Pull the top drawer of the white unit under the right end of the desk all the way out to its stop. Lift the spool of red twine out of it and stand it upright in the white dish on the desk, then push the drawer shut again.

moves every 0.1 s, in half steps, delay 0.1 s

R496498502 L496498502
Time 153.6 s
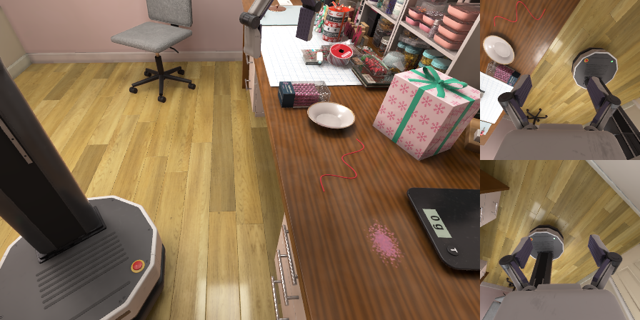C543 R411550196500600500421500438096e370451248 L516540354500600500421500438096e492441416

R498504502 L496504502
R498518500e502528496 L496516502e501516490
R498536500e502546496 L498534502e501534490
R496548500e502556496 L498548502e501544490
R498550500e502556496 L498550500e503544488
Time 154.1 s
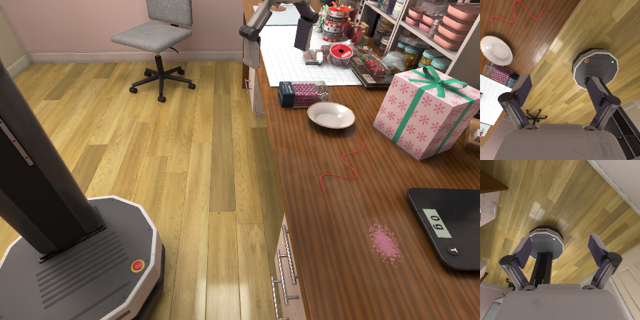C543 R411555196500600500421500438096e370455248 L516545354500600500421500438096e492445415

R498548502e502554496 L496548502e503544488
R496538502e502548498 L496536502e499538492
R496520502e500536500 L496520502e496528496
hold
hold
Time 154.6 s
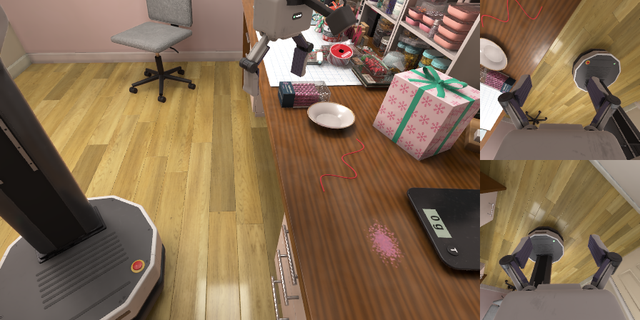C543 R411564196500600500421500438096e370466248 L516555354500600500421500438096e492457416

hold
hold
hold
L494518494496506502460
L491540487490512503460
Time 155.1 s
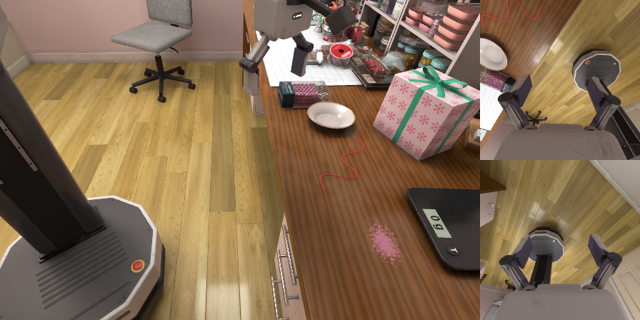C543 R411564196500600500421500438096e370466248 L515556353499600499420499440095e493457415

L488566479484518505460
L486582475480522504460
L482592473476524504476
L480596474474524502500
L478600476472526500500
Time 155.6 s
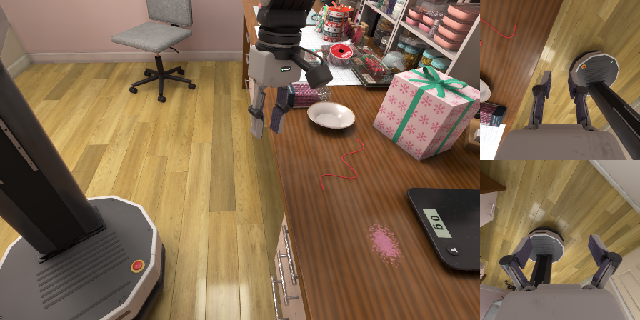C543 R411564196500600500421500438096e370466248 L513576347494599484412487455032e498464410

L477600480472526496500
L475598486473524492500
L473596490473522490500
L474594496475520484500
L480588500477516480500
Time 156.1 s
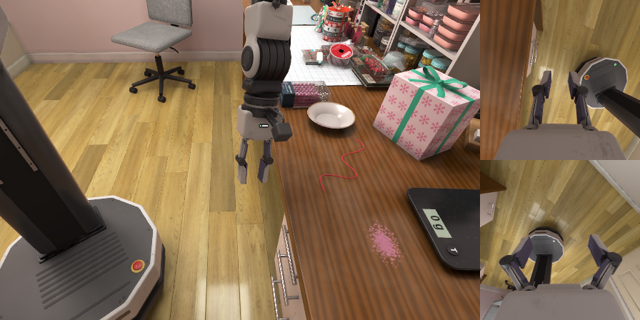C543 R411564196500600500421500438096e370466248 L507602343493593463404484478032e505478398

L481582507478514476500
L487576509480512472500
L495574514482512469500
L501570514485510467500
L507568517485508465500
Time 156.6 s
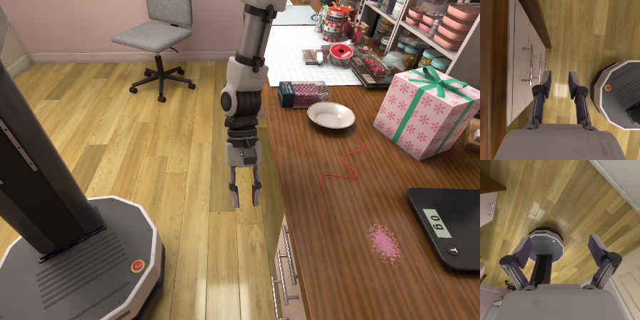C543 R411564196500600500421500438096e370466248 L505623345508585448400504492032e508497385

L513564517487508463500
L517560517489506463500
L521560518489506463500
L525558518489506463500
L529558516487506463500
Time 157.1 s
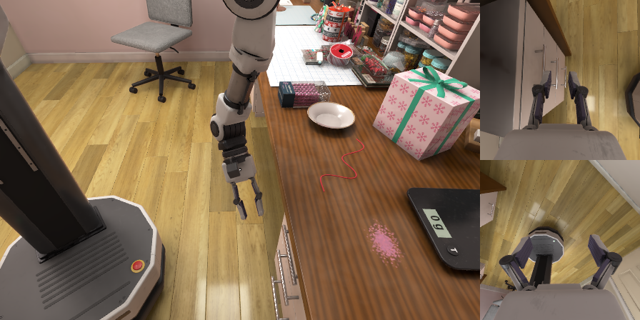C543 R411564196500600500421500438096e370466248 L510642350531571437407537497032e504526372

L535560515487506463500
L539562511489504467500
L546558500492502475500
L551552490495502484500
L545538486
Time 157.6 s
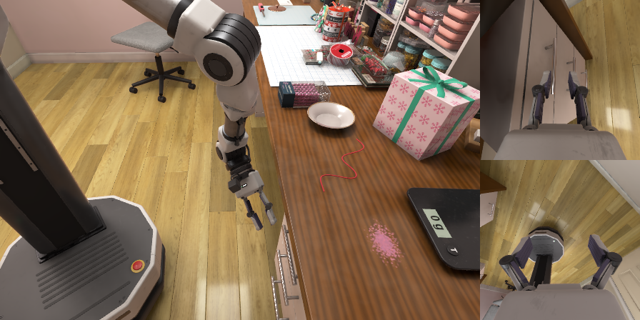C543 R411564196500600500421500438096e370466248 L522657351543556429419558497032e493551370

L531524486
L517510491
L504502496502498500500
hold
hold
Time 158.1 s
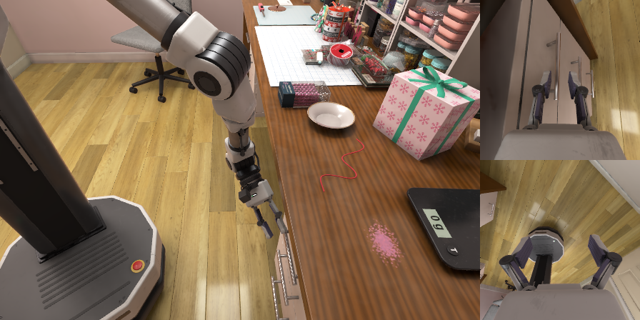C543 R411564196500600500421500438096e370466248 L526661349544556430419559497032e491555370

hold
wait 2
L498494502
hold
hold
L498498500
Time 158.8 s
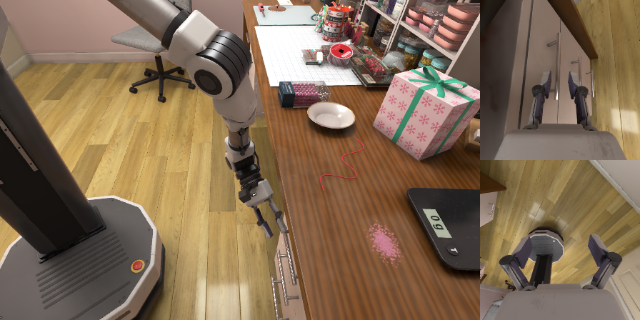C543 R411564196500600500421500438096e370466248 L526661349544556430419559497032e491554370

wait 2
L511510487
L524522474
L530530472
L532532480
L527530492
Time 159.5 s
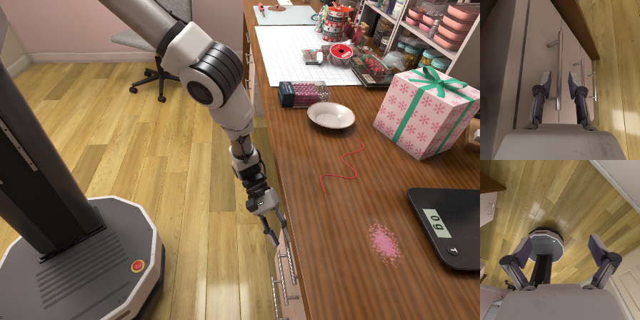C543 R411565196500600500421500438096e370466248 L531666344544556430419559497032e487559370

L518526497
L510516501
hold
hold
L498496500500498500469
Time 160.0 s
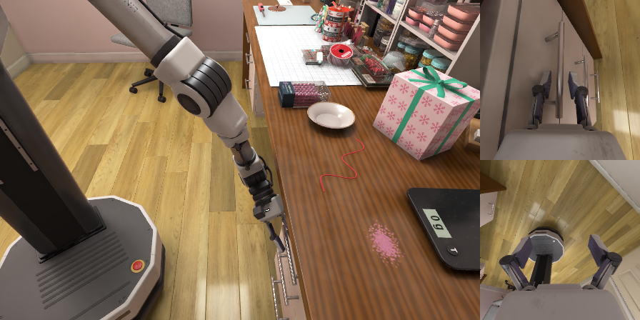C543 R411564196500600500421500438096e370466248 L535671344544556430419559497032e481568374

hold
hold
hold
hold
hold
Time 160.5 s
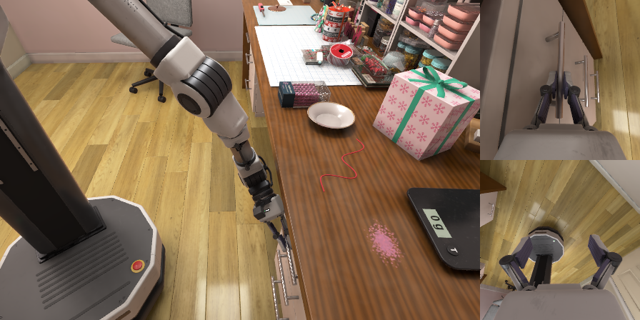C543 R411564196500600500421500438096e370466248 L535671344544556430419559496011e482568373

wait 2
L480496500
L458496499
L430498498
R494498502 L412498497
L398498496
L394498496
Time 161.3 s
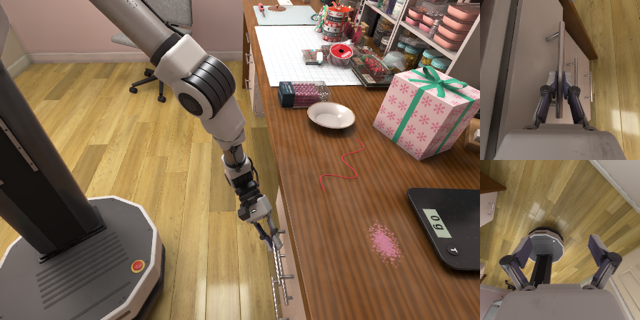C543 R411565196500600500421500438096e370466248 L521671343545556431420559496011e482564365

L390498495
L390498495
L388498495
L388498495
L388498495
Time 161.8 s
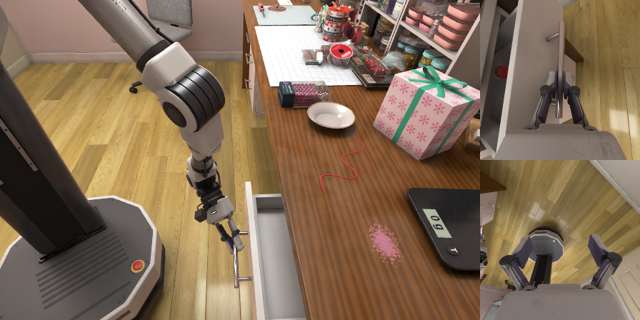C543 R411565196500600500421500438096e370466248 L496671342545556431420559496011e477565358

L390498495
L388498495
L390498495
L390500495
L390500495
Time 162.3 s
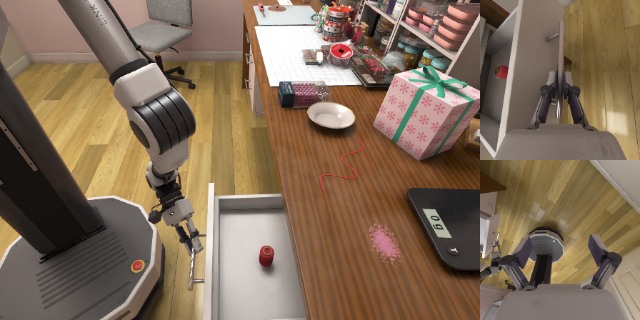C543 R411565196500600500421500438096e370466248 L468671341545556431420559496011e464571348

L388500495
L390500493
L392500493
L396500494
L412500495
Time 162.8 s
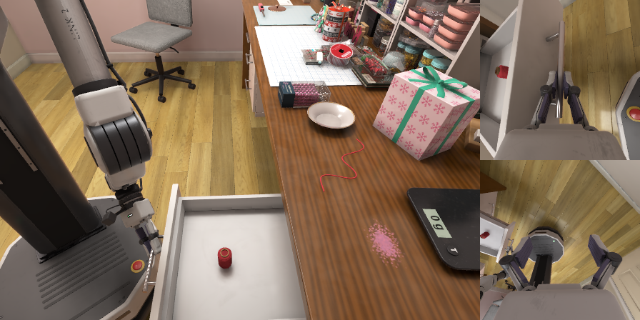C543 R411565196500600500421500438096e370466248 L441671340546556431420560496011e445577342

L426500496
L446500496
L458500497
L468500497
L472500498
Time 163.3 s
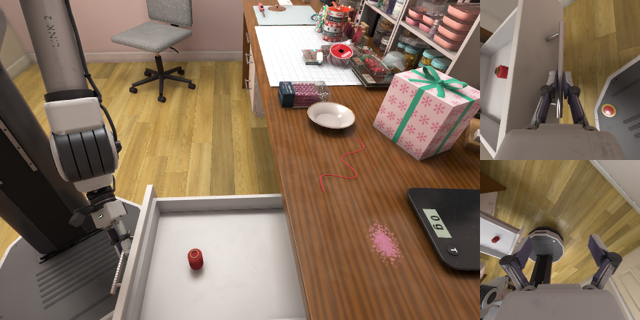C543 R411565196500600500421500438096e370466248 L423671339545556431420559496011e431580339

L482500497
hold
hold
hold
L492500497500502502520
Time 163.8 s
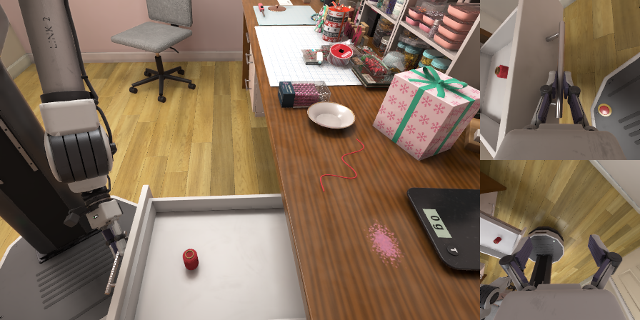C543 R411565196500600500421500438096e370466248 L421671339545556431420559495011e430580339

L494498500
L492490505499502508500
L491480517499502516500
L486468529498500526500
L479456534497500534533
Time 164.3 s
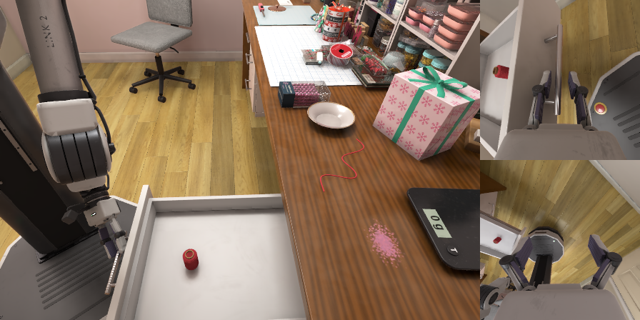C543 R410565196500600500421500438096e370466248 L419669340541559430416555496032e431579338

R498498502 L474440530501502534500
L474424522509504535500
R498498502 L494418506520504530500
L523422490526504524500
L556438480533504519500
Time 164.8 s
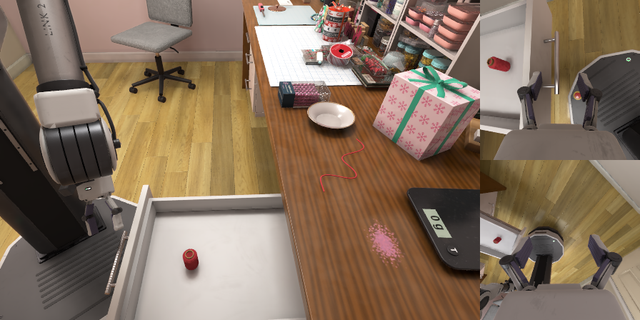C543 R411565196500600500421500438096e370466248 L414653346521573435404528500064e438569328

L578458478535502513500
L586474477533500509500
L588484479532498507500
L586494481532498507500
L584502481530498506500
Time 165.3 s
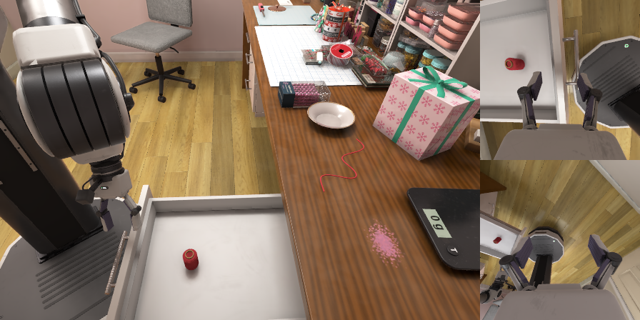C543 R411565196500600500421500438096e370466248 L435642340510591461401514508064e460535316

L582510480530498504500
L582516480528500504500
L580520482528498506500
L578522482528498506500
L572522484526498506500
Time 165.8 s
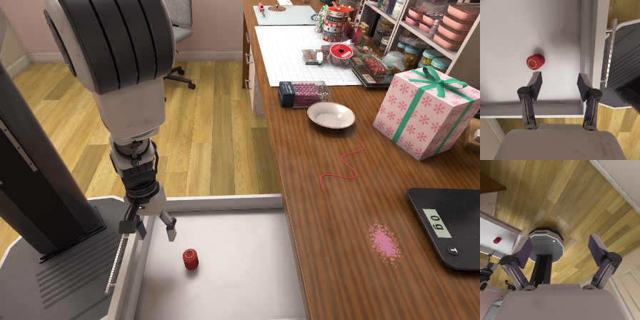C543 R411565196500600500421500438096e370466248 L456647335505599485401507509064e473520320

L563520485522498506500
L549516490516498505500
L533510493510498505500
L516504497506500502500
hold
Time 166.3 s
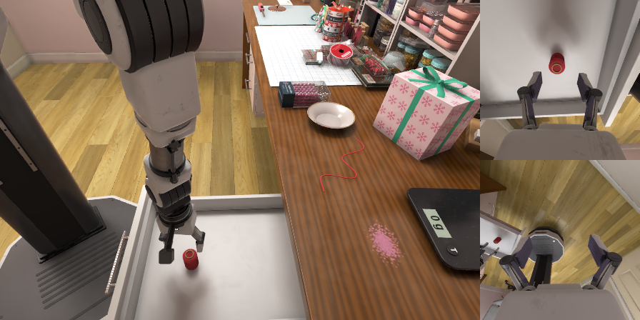C543 R411565196500600500421500438096e370466248 L469651332500600499400500508064e477519323

hold
hold
L498522500
L500546500
L500562502
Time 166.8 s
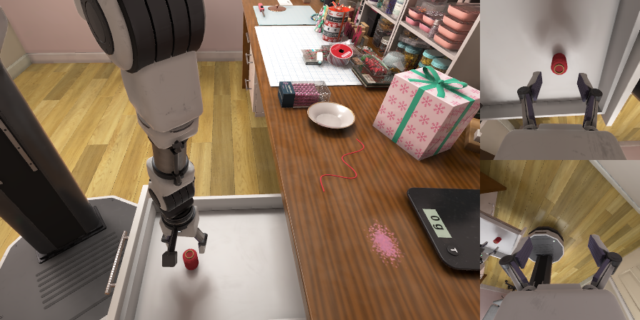C543 R411565196500600500421500438096e370466248 L469653332500600500400500509064e476520323

L500562500
L500556502
L500542502
L500522502
L498508500
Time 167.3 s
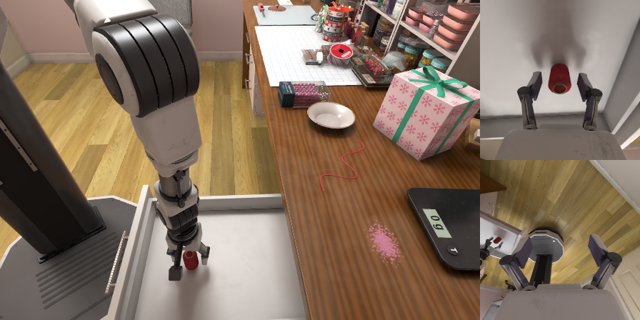C543 R411565196500600500421500438096e370466248 L470668332500600500400500509064e474535326

hold
L500498500500500498466
hold
hold
hold
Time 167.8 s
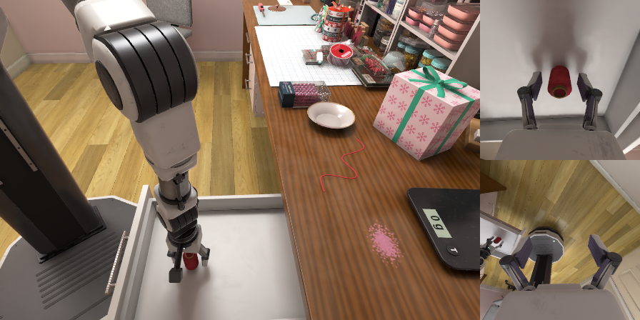C543 R411565196500600500421500438096e370466248 L470669332500600500400500509064e473536326

hold
hold
hold
L498498502
hold
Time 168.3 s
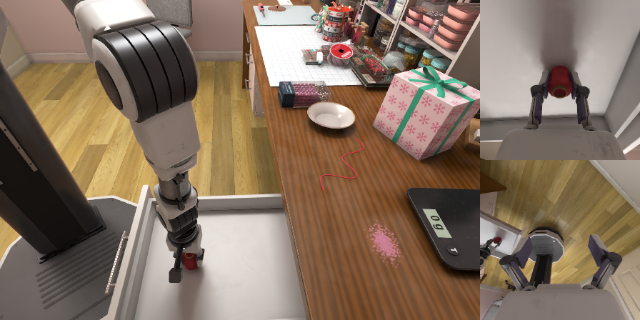C543 R411565196500600500421500438096e370466248 L470669332500600500400500509035e473536326

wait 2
L498476500
L500452500
L512430497500498502500
L529418494500496504500
L547412490500496504500
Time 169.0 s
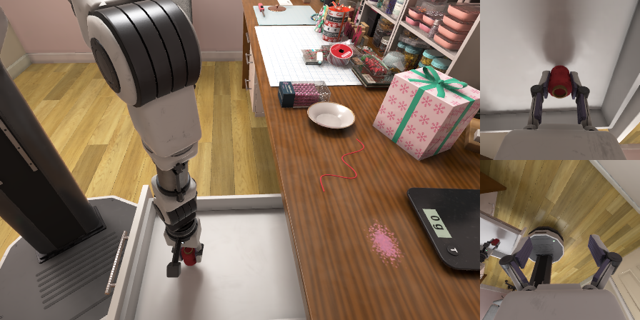C543 R411565196500600500421500438096e370466248 L471658331500600500400500508035e477523325

L559414489500496506500
L565414491500494506500
L566412497500494504500
L564412501500494502500
L560414507502496500500
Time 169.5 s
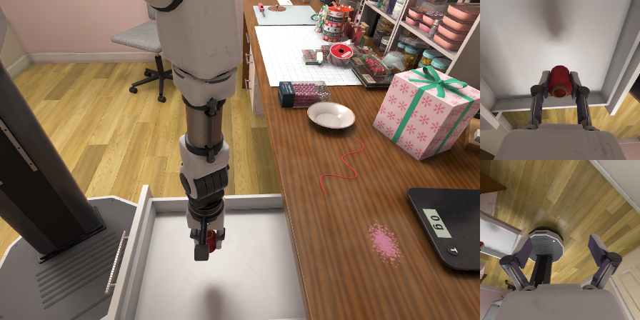C543 R411565196500600500421500438096e370466248 L485638329496600499400496504035e487505332

L557414515504494500500
L557412521504494498500
L554412528502494496500
L555410536502492496500
L557414545502492496500
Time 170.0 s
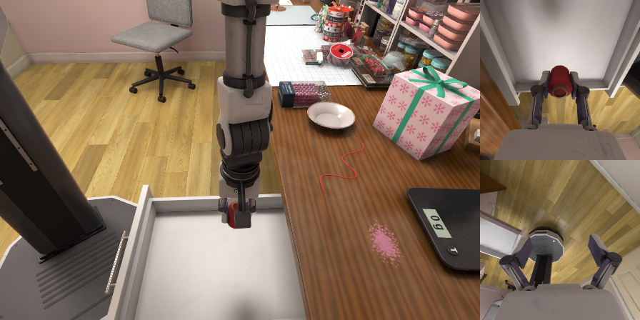C543 R411565196500600500421500438096e370466248 L501616332496600500400496499035e495484348

L556420549502492498500
L560428555502490498500
L566436559502488496500
L571450568502488496500
L573462572502488496500
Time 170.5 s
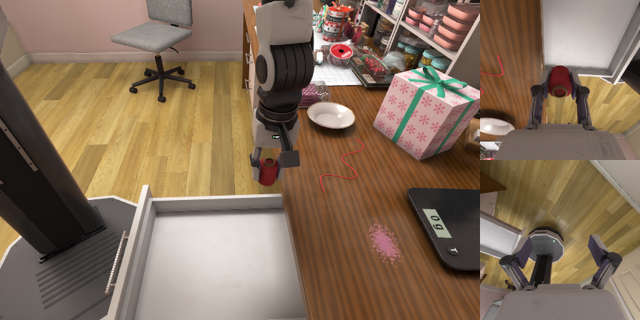C543 R411565196500600500421500438096e370466248 L519595347498600499401498489035e502471384

L574470574502488498500
L574474576502488498500
L572478580502488498500
L572482584502486498500
L569484586502486498500
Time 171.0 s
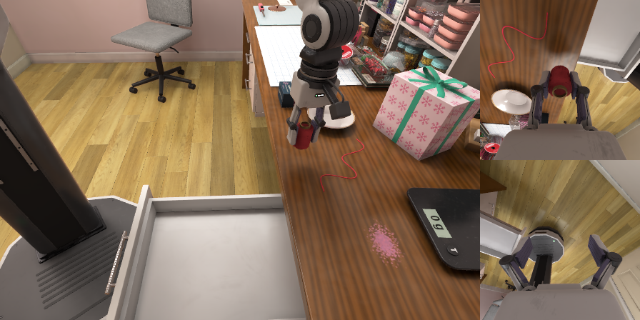C543 R411565196500600500421500438096e370466248 L538588366499600499402498479035e503477410

L567488588504486498500
L563492591504486498500
L559496593502486498500
L553500588500488498500
L546504584502488498500
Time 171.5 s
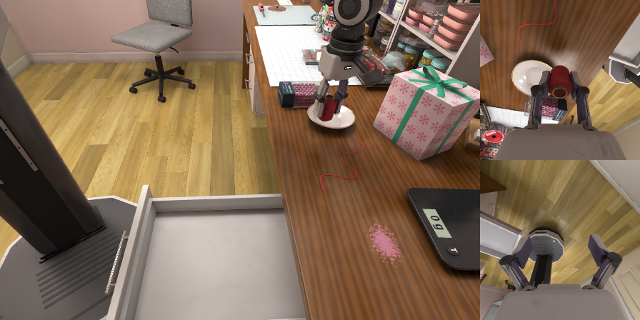C543 R411565196500600500421500438096e370466248 L555587389499600500406498467035e501486424

L535504569502490498500
L522502550502494496500
L510498529
hold
hold
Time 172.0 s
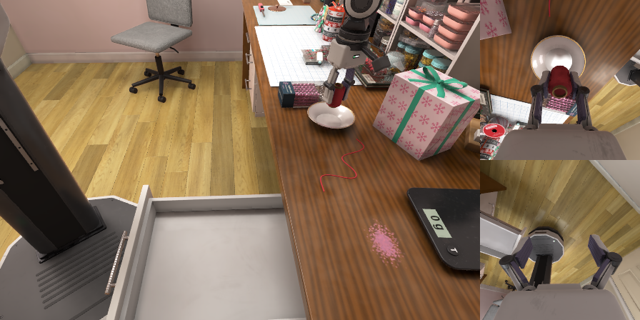C543 R411565196500600500421500438096e370466248 L562588402500600500408500461035e501489426

hold
hold
hold
L494496502
hold
L494494502
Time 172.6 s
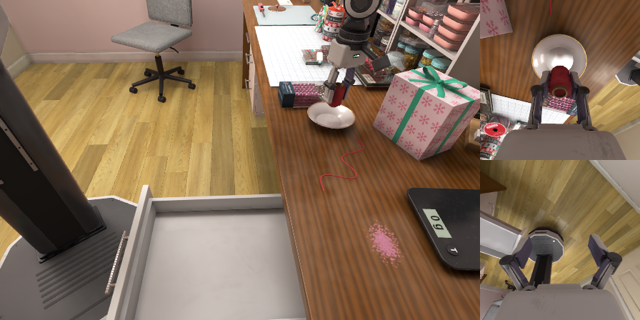C543 R411565196500600500421500438096e370466248 L563588402500600501408500461035e501489426

L494494502
hold
hold
L496518502
L496538504
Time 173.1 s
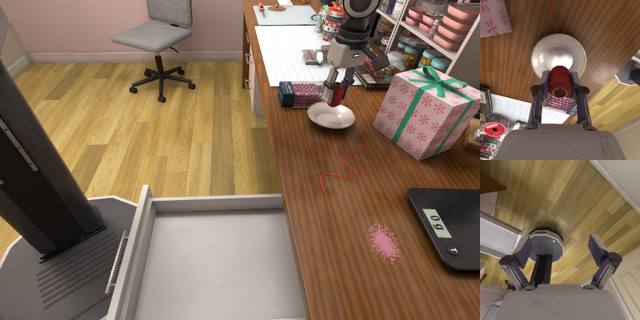C543 R411565196500600500421500438096e370466248 L562588402500600501408500461035e501490427

L496548504500498500500
L498544502
L496534502
L496522502
hold
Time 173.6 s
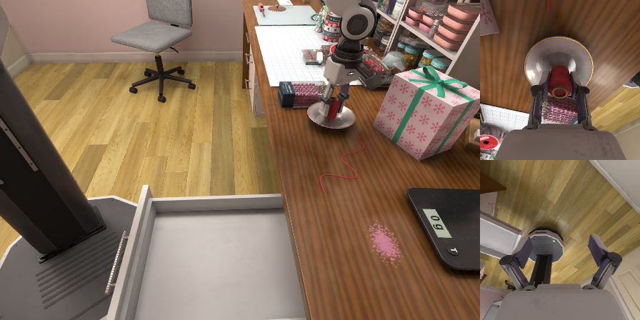C543 R411565196500600500421500438096e370466248 L562600402500600501408500460035e505493417

hold
hold
hold
L496500500500500500525
hold
hold
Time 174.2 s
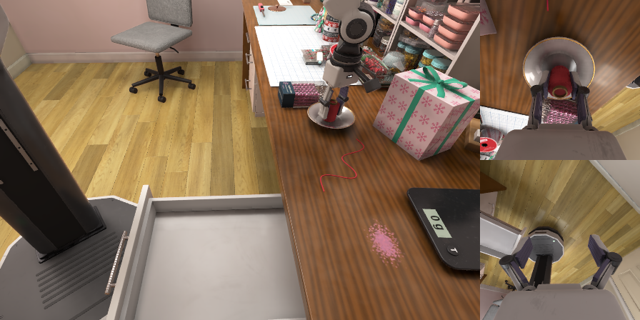C543 R411565196500600500421500438096e370466248 L562601402500600500408500460037e505493416

hold
L494484502
L494468502
L494444502
L496422500
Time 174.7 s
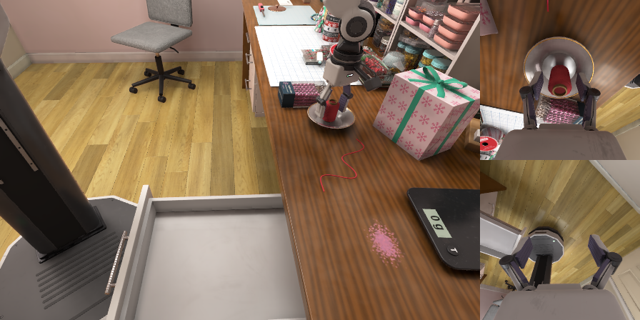C543 R411565196500600500421500438096e370466248 L562597402500600500408500461060e503491421

L479422484498502504500
L449442458495506510500
L425474436495510514460
L413500429493510515460
L409518433493508517460
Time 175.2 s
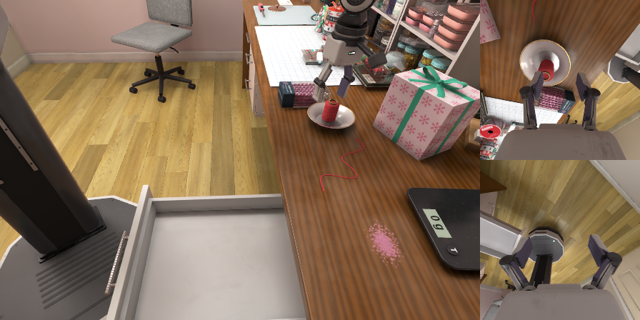C543 R411564196500600500421500438096e370466248 L555584395495600498407495464060e499488430

L405526436491508517460
L404530440491508515478
L406532444489508513500
L404536448489508511500
L404540450489508511500
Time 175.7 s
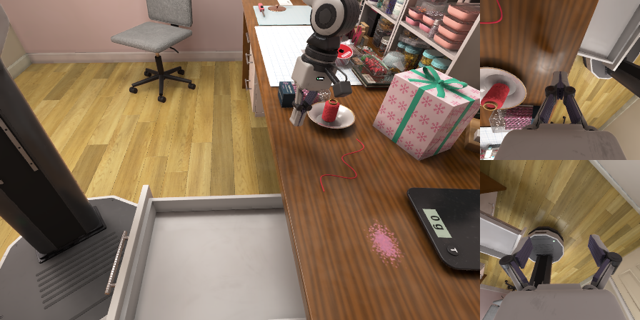C543 R411565196500600500421500438096e370466248 L530593376481598491406480473000e501486424

L405544454489506509500
L405548458489506507500
L407550463490506505500
L407552464490504503500
L406554468490504501500
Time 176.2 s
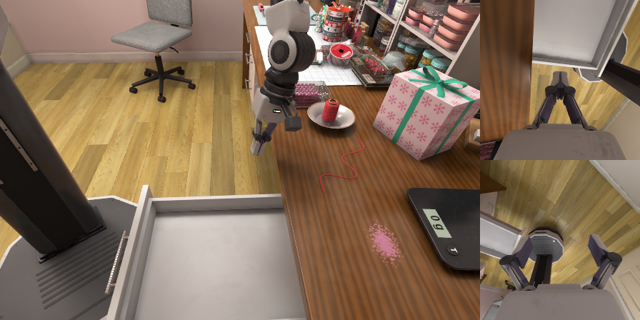C543 R411565196500600500421500438096e370466248 L509604366475596485406472480000e504485412

L404556472490504497500
L415548481492504495500
L439532489
L454522494496500498500
L458516497496500498500
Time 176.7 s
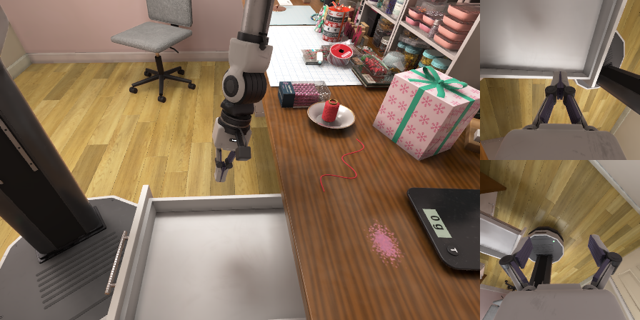C543 R411565196500600500421500438096e370466248 L488618358476595480405473485000e508491389

L458516499496502496500
L452518496496502494500
L434526495497502490500
L420534496497502486500
L414536497497502484500
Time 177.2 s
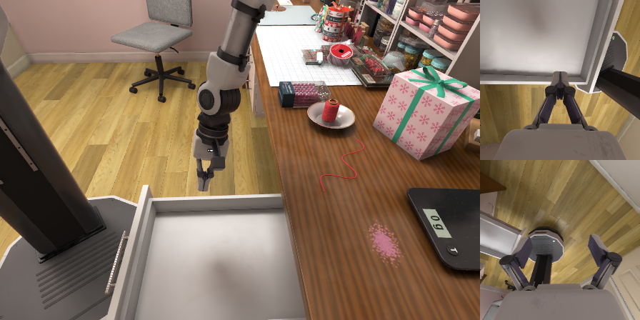C543 R411565196500600500421500438096e370466248 L477624356480595478404477487000e507496378

L416534499497504484500
L419530504497504482500
L419528506497504482500
L419528508498504480500
L419528512496504478500
